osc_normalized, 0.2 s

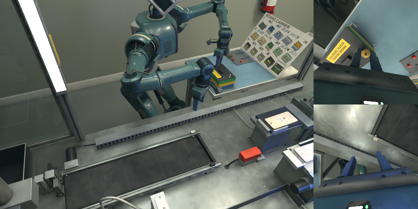R 401 -323 160, 0 -1 -100, -14 -99 1, 60. L 386 182 74, 0 0 -100, 21 98 0, 25. Base. Camera 555 -1099 894, -31 65 -69, 90 43 -1

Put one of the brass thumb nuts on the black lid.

[0.000, 0.000, 0.000, 0.000, 0.000, 0.000, -0.09, 0.000, 0.000, 0.000, 0.000, 0.001, -0.631, 0.68, 0.000, 0.000, 0.000]
